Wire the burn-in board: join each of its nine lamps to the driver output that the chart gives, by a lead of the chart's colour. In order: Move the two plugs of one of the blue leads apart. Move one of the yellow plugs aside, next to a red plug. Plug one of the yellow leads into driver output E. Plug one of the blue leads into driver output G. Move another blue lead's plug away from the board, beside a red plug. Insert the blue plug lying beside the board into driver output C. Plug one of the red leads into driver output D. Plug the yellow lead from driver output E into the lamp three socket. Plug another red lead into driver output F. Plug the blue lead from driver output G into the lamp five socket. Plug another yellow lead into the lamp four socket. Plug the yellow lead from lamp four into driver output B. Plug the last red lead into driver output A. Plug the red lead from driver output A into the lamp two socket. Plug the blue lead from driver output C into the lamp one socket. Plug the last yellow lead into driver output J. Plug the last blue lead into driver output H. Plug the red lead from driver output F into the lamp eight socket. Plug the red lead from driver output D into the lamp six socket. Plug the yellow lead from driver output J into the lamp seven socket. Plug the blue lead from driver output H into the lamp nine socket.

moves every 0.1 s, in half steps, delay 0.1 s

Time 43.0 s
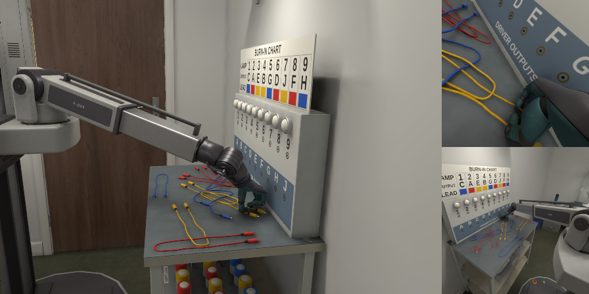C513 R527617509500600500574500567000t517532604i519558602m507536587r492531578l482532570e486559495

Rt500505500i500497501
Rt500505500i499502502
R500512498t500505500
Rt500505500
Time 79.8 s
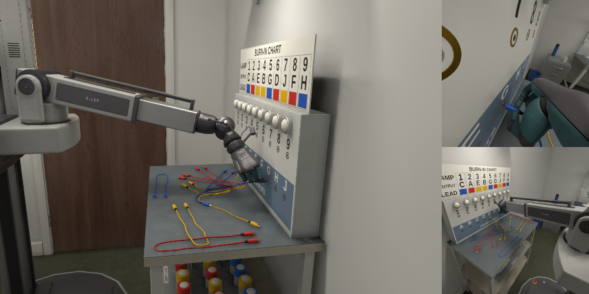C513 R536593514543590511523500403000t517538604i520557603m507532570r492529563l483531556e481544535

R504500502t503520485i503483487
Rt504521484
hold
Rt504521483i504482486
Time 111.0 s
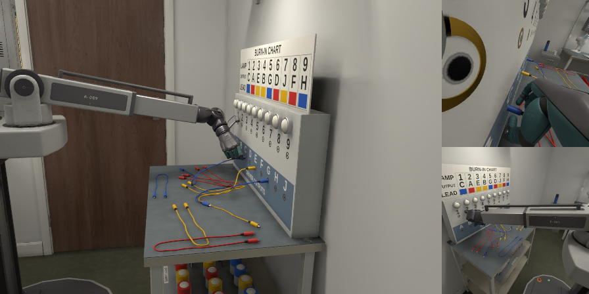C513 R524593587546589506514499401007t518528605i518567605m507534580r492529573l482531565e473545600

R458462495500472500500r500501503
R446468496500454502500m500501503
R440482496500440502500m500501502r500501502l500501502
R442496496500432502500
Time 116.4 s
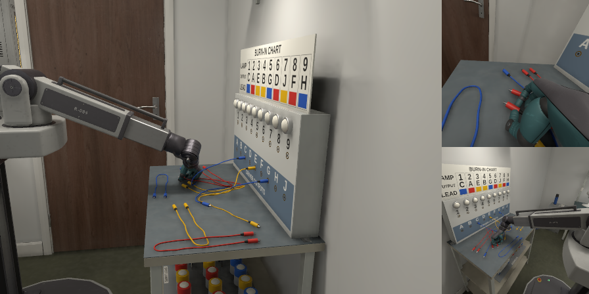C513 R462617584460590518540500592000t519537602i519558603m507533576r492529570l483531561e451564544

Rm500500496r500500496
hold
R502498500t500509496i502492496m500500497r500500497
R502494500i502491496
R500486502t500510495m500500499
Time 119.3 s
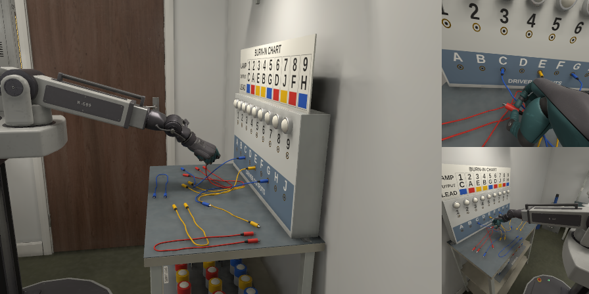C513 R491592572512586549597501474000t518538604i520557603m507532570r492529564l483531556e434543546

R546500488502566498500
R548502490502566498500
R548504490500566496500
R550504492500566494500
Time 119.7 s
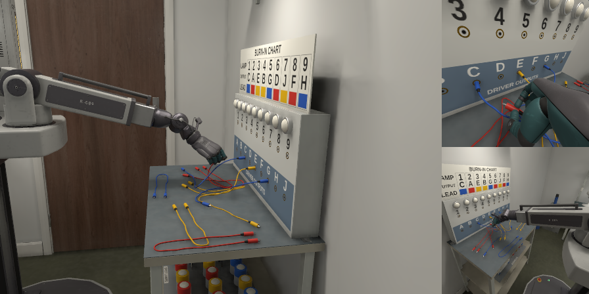C513 R501591569534585540575501433000t518538604i519557603m507532570r492529564l483531556e438544558

R552506496500564494500
R556508500500558496500
R560508504500550498500t504520484i503485490
R558506506500534498500
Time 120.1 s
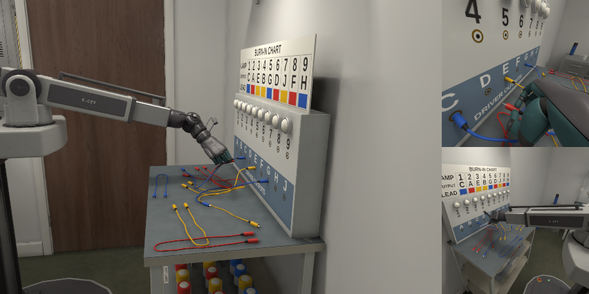C513 R512592567552583521538500408000t518538604i519557603m507532570r492529564l483531556e450546572

R550504506500518498500
R530502503498508500500
Rt502517487i502489493r499500498
Rt502512491i501493496m500500499l500500499
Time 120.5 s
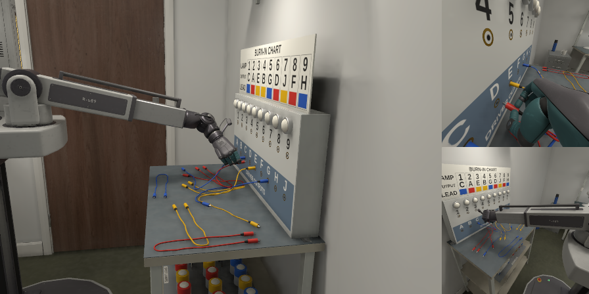C513 R522593568555583512522500402000t519538604i519557603m507532570r492529564l483531556e463547579

Rt502511492i501494497
Rl501500500
Rr500500499l501500501
R502500500
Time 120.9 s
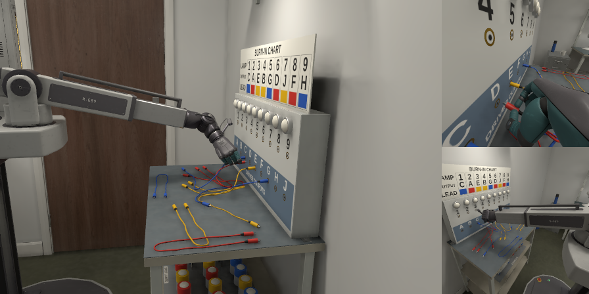C513 R522593568555583512522499402000t520538604i520558604m507532569r492529563l483531555e463547579

R506500500498496510500
R510500500497490520500
R512500500495488524500
R510500500495488522500
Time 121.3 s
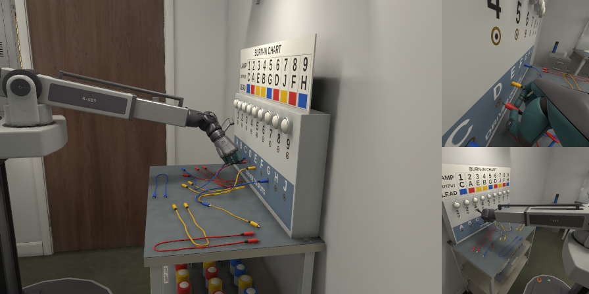C513 R523593568549586512525500403000t520538604i520558604m507532569r492529563l483531556e466546579

R510498502496492514500
R508498500
R508500500500500502500
R506500500
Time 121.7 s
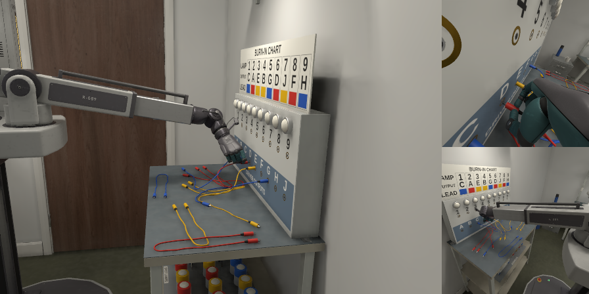C513 R524593569539591512530500405000t520538604i520558604m507532569r492529563l483531556e470543579

R506500502
R508500502t502514490i501490495m500500501
Rt502516489i501488494
Rt503517487i502487492
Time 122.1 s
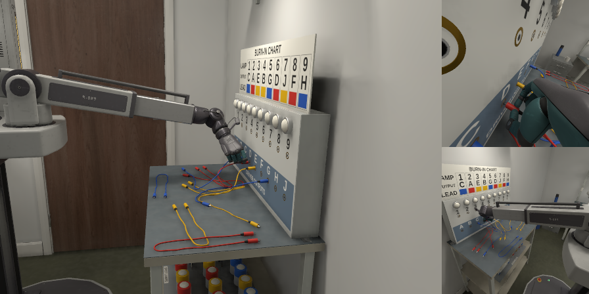C513 R525593569538592512530500405000t519538604i520558604m507532569r492529563l483531556e472543579

Rt503519485i502484489
R504502502t503520484i502482487
Rt504521482i504483488
Rt504522481
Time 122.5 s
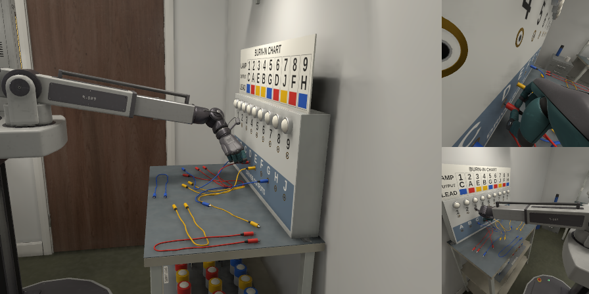C513 R525593569538592512530500405000t519539604i519558604m507532570r492529563l483531556e472543579

R506502502t504523481i504482488
R508502504
R510502504
R512502504t504523480
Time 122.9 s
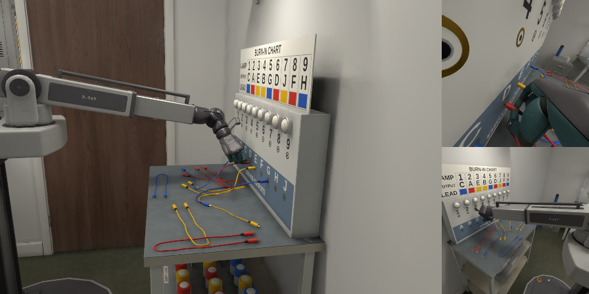C513 R525593569538592512530500405000t519539604i519558604m507532570r492529563l483531556e472543579

R512504504
R514504506
R516504505
hold
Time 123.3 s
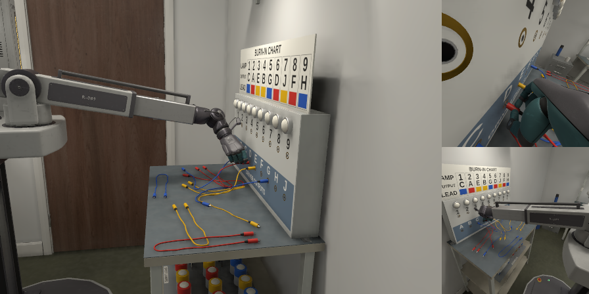C513 R526593569538592512530500404000t518539604i519558604m507532570r492529563l483531556e473544579

R512504504
hold
hold
hold
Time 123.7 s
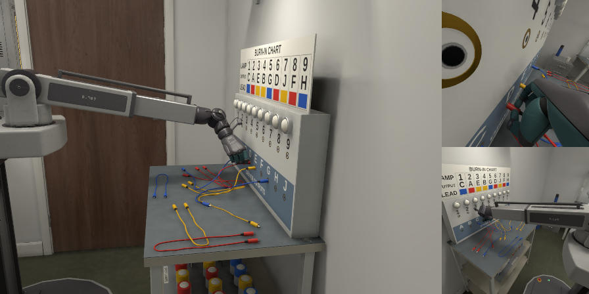C513 R527593569539591512530500405000t518539604i519558604m507532570r492529563l483531556e474544580

R504504504t503513491i502490495
R500504502t500500501i500499500r500500499l500500499
Rt500499500i500501500r500499500l499500500
Rr500500501l500500501
Rt500499499i500501500r500501500l501500501
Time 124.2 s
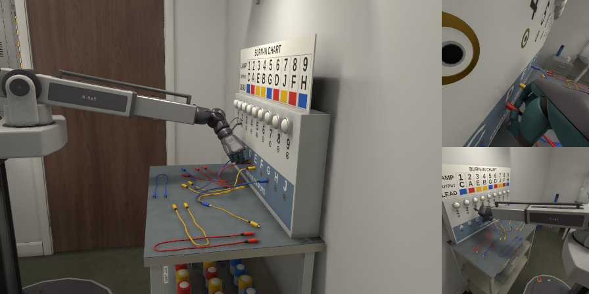C513 R527593569538591512530500405000t519538605i519559604m507532570r492528563l482531555e473543580

Rt500498500i500501500r500501500l501500500
Rt499494500i499505501m500500501l500500501
Rt499491501i498509502m500500503r499500503l500500502
Rt499493501i498509502m500502509r499501510l500501507
Rt500497500i500503501m499504511l500501511
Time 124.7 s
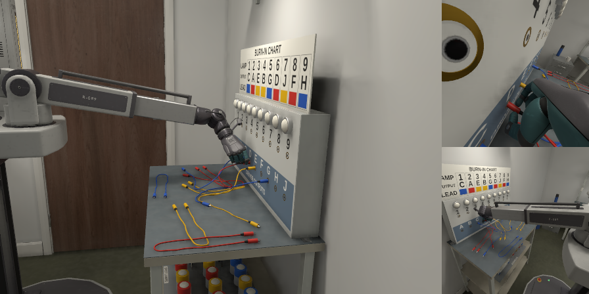C513 R527593570538592512530500405001t518532604i518564605m507532571r492529564l482531557e474544580

R500498498i500499500m499503509r500501505l500500506
R494486492500502500500t500500499m500501503r500501504l500501505
R485468482m500501503r500501503
R477462459500506498500m500501503
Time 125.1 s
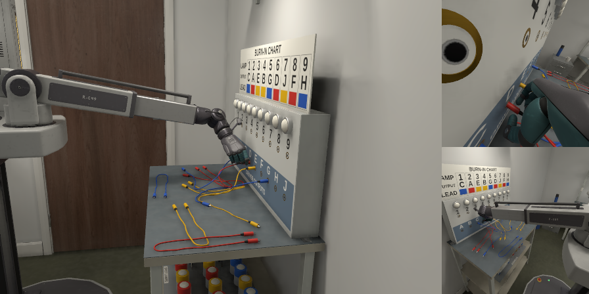C513 R527592569538592512530500404007t518529604i518567606m506535582r492530574l482531565e473543579

R470468431502512496500r500501502l500501502
R467484407502516494500m500501502l500501502
R470500393502518494500m500501502l500500503
R474512385502522494500m500500502
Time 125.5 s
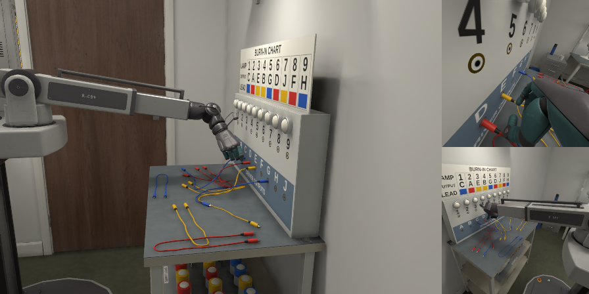C513 R521586556542590510523501403008t518529604i518567606m506536584r492531577l482533568e467538569

R478516383502524494500
R482520385504524496500m500500501l500500501
R484522384504526496500
R490526384504528494500
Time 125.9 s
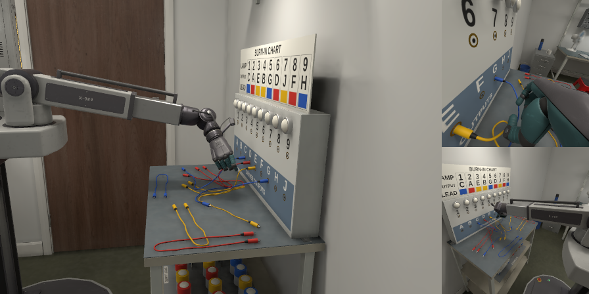C513 R516589532547588505507503400008t518529604i518567606m507536586r492532578l482532570e463541552

R496528384504530494500
R506532386504532496500
R516536387506536498500
R533536395506540502500
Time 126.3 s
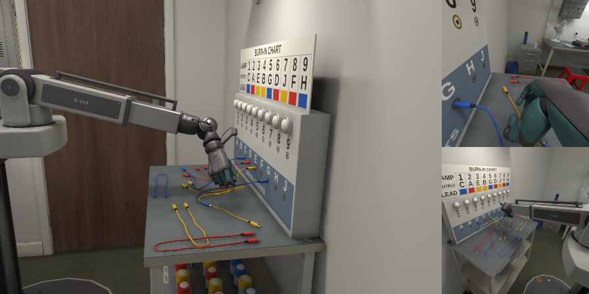C513 R515595507551586498486506401008t518529604i518567606m507536586r492532578l482532570e466546534

R549534400506544506500
R555540418506542508500
R552548436506536508500
R539550461504524506500
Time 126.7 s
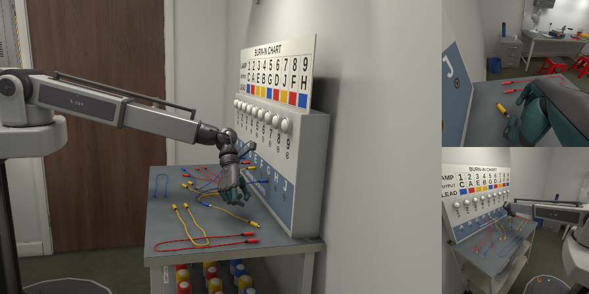C513 R523603486546588488457510410008t518529604i518567606m507536586r492532578l482532570e485551519

R523546479502514504500
R510532496
R504514500
hold
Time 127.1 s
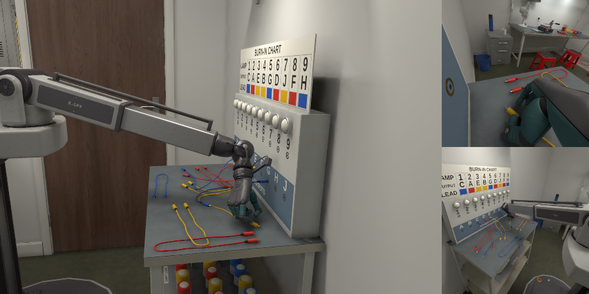C513 R529612480542590485446511417008t518529604i518567606m507536586r492532578l482532570e496559514

hold
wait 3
R502498502
hold
hold
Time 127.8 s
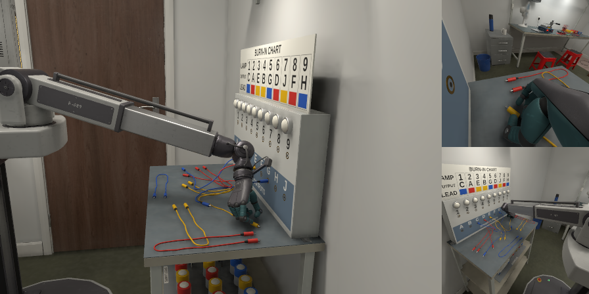C513 R529612480542590485446511417008t518529604i518567606m507536586r492532578l482532570e496559515

hold
R498508500
R496520502500500498500i500499499
R496526502t500502500i501497499
R498528500t499500500i500499500
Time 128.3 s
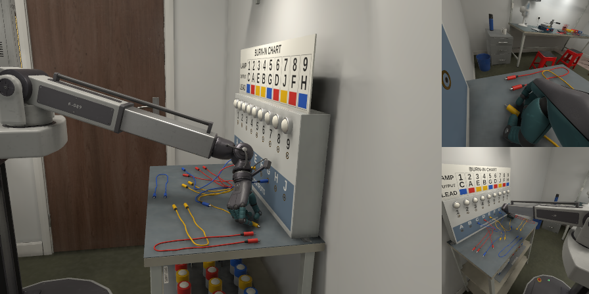C513 R528615480542589485446511417007t518529604i518566605m507536586r492532578l482532570e496561515

R500522500t500502500
R502520502t500505498i500496499m500499499r500499498l501500499
R502516504t501510496i501493498m500498496r500499496l501499497
Rt502515493i502488495l502499496
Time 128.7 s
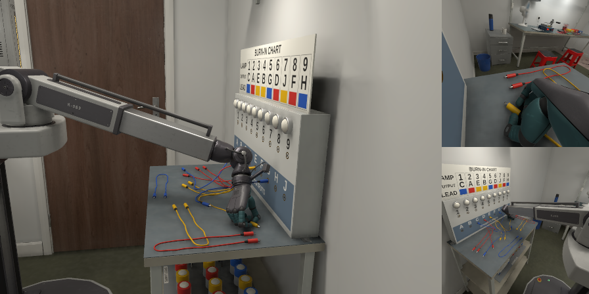C513 R528617480543589484446511416001t518532603i519561601m507536586r492531577l482532569e495564515

R504512504i502489496m500498496r500499496l502499496
Rt501507498i501494499m500498496r501499496l502500496
Rt500502500i500498501m500499496l501499496
R504512504t500499501i499501502m500499496r500499496l501499496
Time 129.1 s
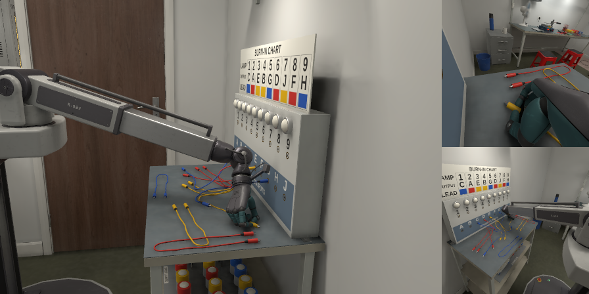C513 R528617480542590485446511416000t518537602i520558601m507533580r491531574l484531564e496564514

Ri499501502m500499496r500499496
R504514502t499498501i499501502m500500497r500499496l500501499
Ri499502502m500501500l499501502
Ri499502503m500501503r500500499l499501504
Rt500498502m500501504r500500501l500501505
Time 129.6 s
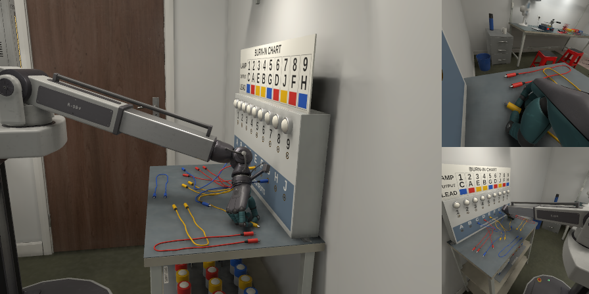C513 R528617480542589484446511416000t518536602i519559601m507533577r492530570l483531561e496564515

Ri499503503m500501504r500500502l500501505
Rm500501504r500501503
Rt500501501i500500502
Rt500504499i500497501m500500499r500500498l501500500
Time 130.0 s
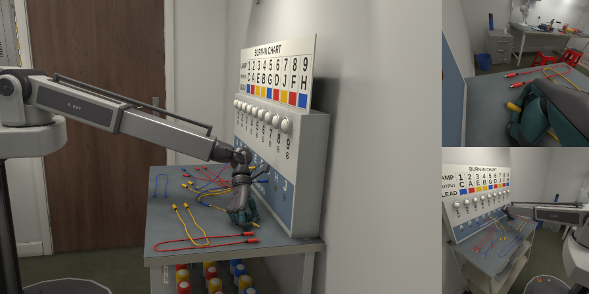C513 R528617480542589484446511416000t518536602i519559601m507534582r492530573l483531566e496564515

Rt500506498i500495499m500499496r500499496l501500497
Rl501500496
Rt500506498i501494499m500499496r500499496l501500496
Rm500499496r500499496l501500496
hold
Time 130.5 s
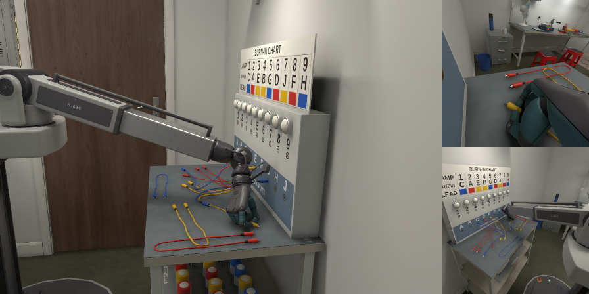C513 R528617480542589484446511416000t518537602i519558601m507533578r492529570l483531562e496564515

Rm500499496r500499496l500500497
R502502500m500499496r500500496
R502498500t500508497i501492498m500500496
R504496502t500508496i501492497r500500497
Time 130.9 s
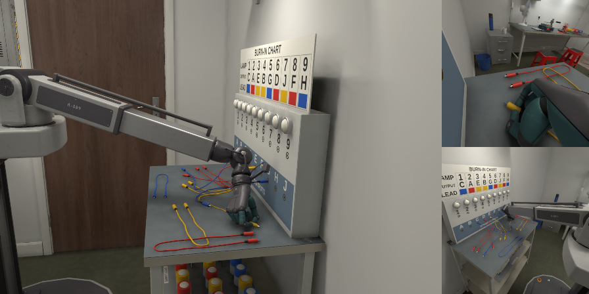C513 R528617480543589485446511417000t518537603i520558602m507532573r492528566l483531558e495563515

R504488502t500510495i501491495m500501498r500501497l501500500
R502476502t501508496i501493496
R500478500t501504498i501496498m500500499l501500500
R500490500
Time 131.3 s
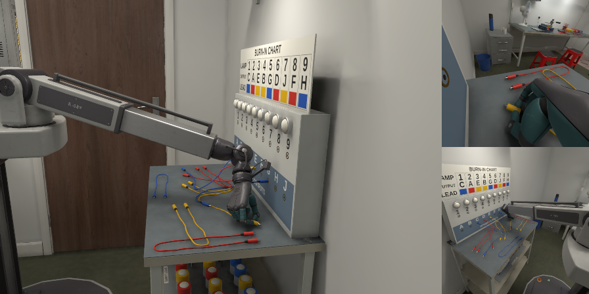C513 R528614480543589485446511417000t517537604i519558603m507533570r492529564l483531557e495561515

hold
hold
R496480506498498500500t501505497i501495497m500500501r499500499l500500501
R489458516496496500500t501508496i501493496
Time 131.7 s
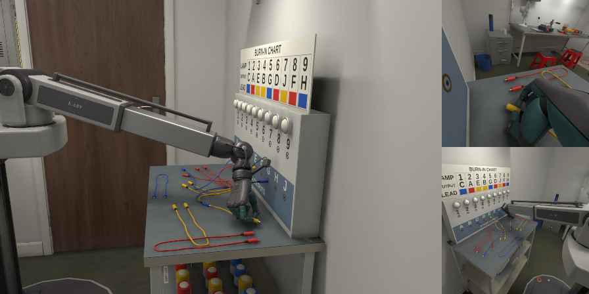C513 R528613480543589485446511417000t517537604i519558603m507533570r492529564l483531556e495560515

R481442533494490500500t501508495i501492495
R474436549492484500500t502509495
R466432567488480500500m500500499
R465432579488478498500t502511494i502490495
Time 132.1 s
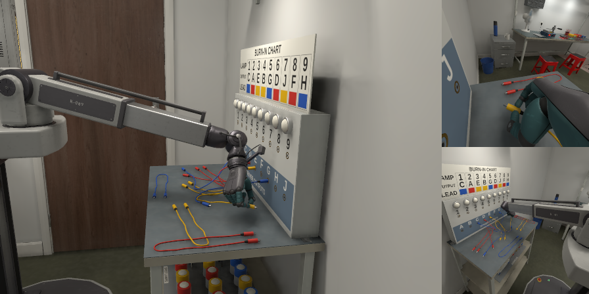C513 R525602487544589484452508413000t517537604i519558603m507533570r492529564l483531557e489551521

R469438589490478498500t502513492i502489493
R473444595492478498500t503515491i503487492
R479450599494478496500t503517489i502486490
R481454601496476496500t503519487i501485489
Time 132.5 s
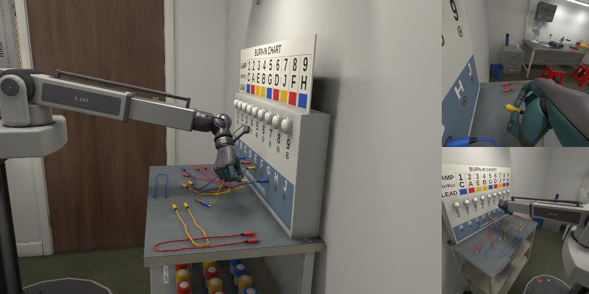C513 R518588505547587485467501406000t517537604i521556602m507533570r492529564l483531557e476541538

R485458605498476496500i503485489
R487460604498478496500
R489462606500480496500t504520486
R491464606500478496500
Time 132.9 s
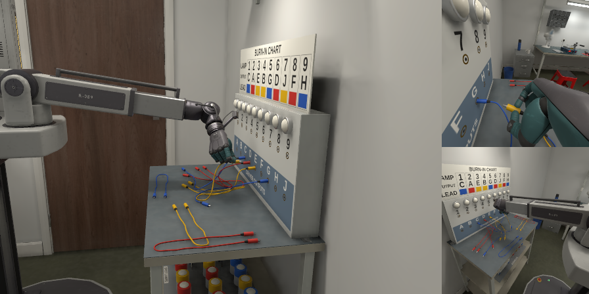C513 R514579527552585490483499401000t517537604i520556602m507533570r492529564l483531557e466534555

R491466606500478496500
R493466606502478496500
R496466608502478496500
R498468608502478496500
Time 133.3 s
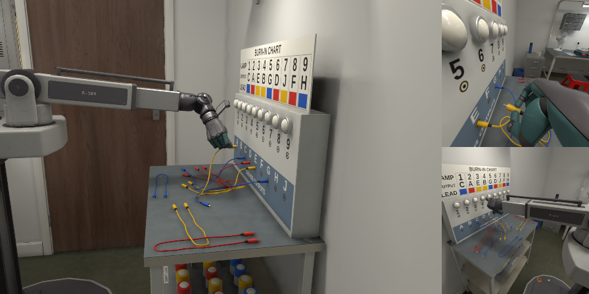C513 R512571551555583498499499400000t517537604i520556602m507533570r492529564l483531557e458528570

R499470606502480494500
R501470604502480494500
R511474592502482494500
R524478575502486496500
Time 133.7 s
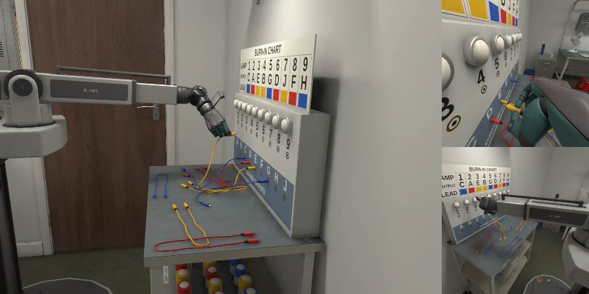C513 R512564574558581507513499401000t517537604i520556602m507533570r492529564l483531557e454524586

R536486551502490498500
R537492529t503516490i502489493l501500500
R524498511t504514491i502491494
Rt503510494i501494497r500500498
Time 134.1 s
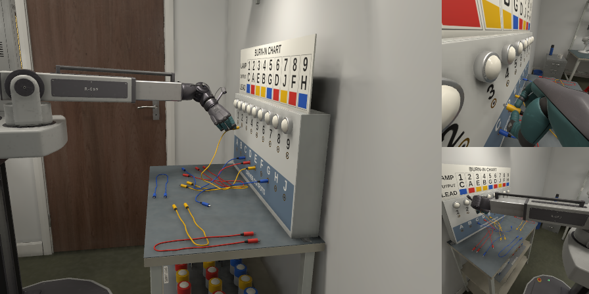C513 R518561586559580512521500402000t517537604i520556602m507533570r492529564l483531556e458521594

hold
Rr500500499
hold
hold
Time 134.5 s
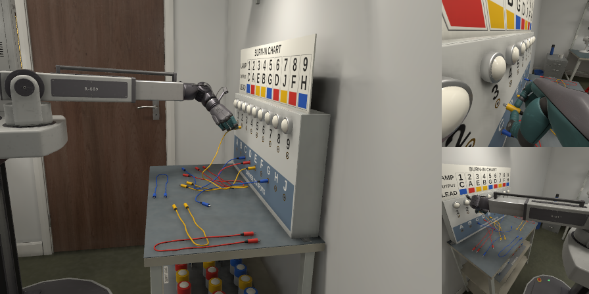C513 R519561587559580512521500402000t518537604i520557603m507533570r492529563l483531556e459521595

R502500496
hold
hold
hold
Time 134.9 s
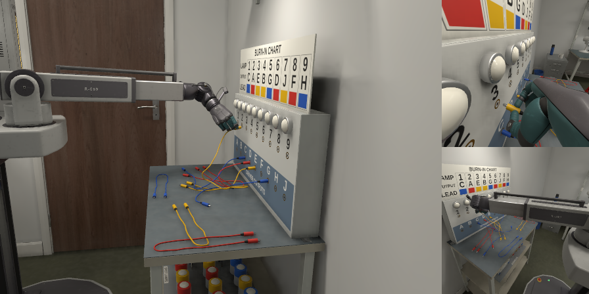C513 R519561586559580512521500402000t518537604i520557603m507533570r492529563l483531556e459521594

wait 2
R506500498498498508500
R512500500497498518500
R516498501495500524500
R514498502495500522500
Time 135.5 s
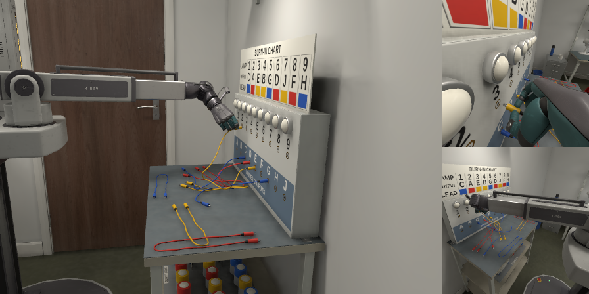C513 R519561586554583512522500402000t518537604i520557603m507533570r492529563l483531556e462520595

R512500502498500514500
R508500500
R508500500
R506500500
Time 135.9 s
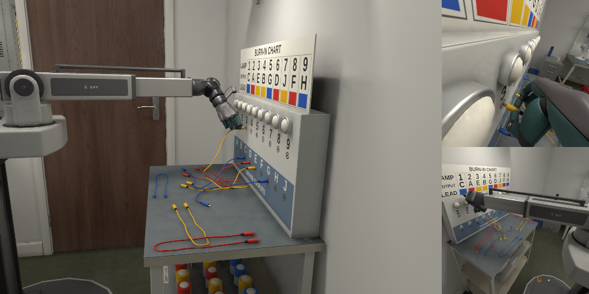C513 R521561587545589510521500402000t518537604i520557603m507533570r492529563l483531556e468517596

R506498500t502511494i501492495
R508498500
Rt503513492i502490494
Rt503515490i503488492
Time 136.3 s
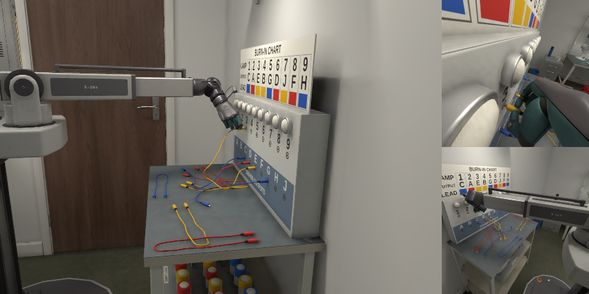C513 R522561587545589510521500402000t518538604i519557603m507532570r492529563l483531556e469517597

Rt503517489i503487491
Rt503519487i503485489
Rt504522484i504482487
R506500500t504522483i504482486
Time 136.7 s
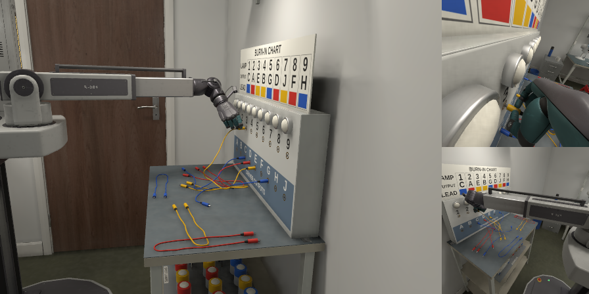C513 R522561587545589510521500402000t518538604i519557603m507532570r492529563l483531556e469517597

R510498500
R512498500
R512500502
R514502502
